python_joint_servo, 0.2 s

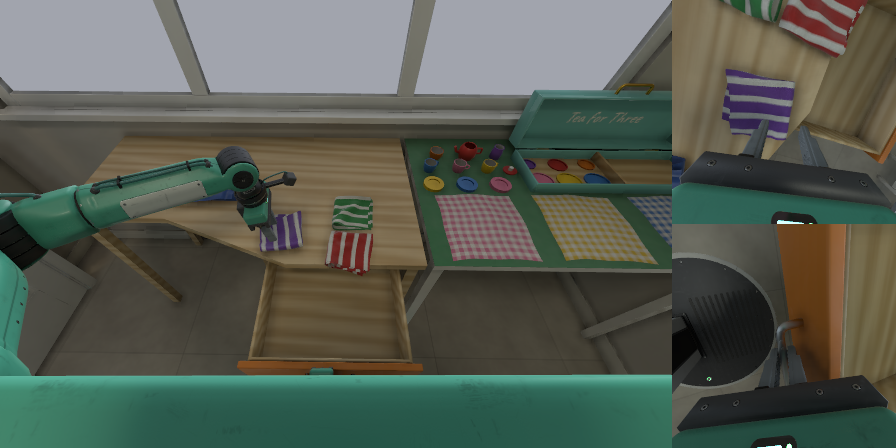R joints 5 14 -82 119 -10 -104 -11, 210 28 661, 29 -1 -96, 96 1 29, 12. L joints 69 44 -83 106 77 -79 -22, 552 168 830, 1 -15 -99, -99 -12 0, 44. Torso joints 611. Base. Head 0 52. Camera 130 2 1395, 61 0 -79, 0 -100 0
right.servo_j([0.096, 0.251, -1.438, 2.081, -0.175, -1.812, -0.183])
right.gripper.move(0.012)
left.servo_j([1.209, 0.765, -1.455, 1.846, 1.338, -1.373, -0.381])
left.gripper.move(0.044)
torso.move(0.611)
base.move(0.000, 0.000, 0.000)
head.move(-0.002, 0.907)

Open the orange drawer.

right.servo_j([0.086, 0.251, -1.450, 2.083, -0.176, -1.824, -0.186])
right.gripper.move(0.006)
left.servo_j([1.209, 0.765, -1.455, 1.847, 1.338, -1.374, -0.380])
